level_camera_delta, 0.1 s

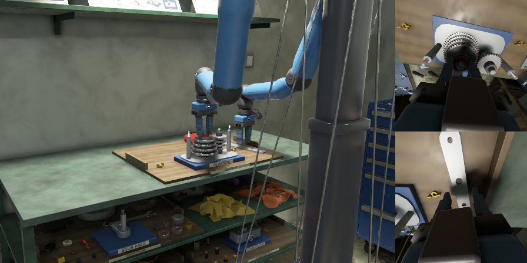R 218 433 1727, 0 100 0, 67 0 74, 52. L 30 345 1514, 0 100 0, 82 0 57, 37. Base. Camera 483, 0 22 98, 100 -1 0

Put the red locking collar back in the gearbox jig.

R500500500 L500501500499500500515 B500500500
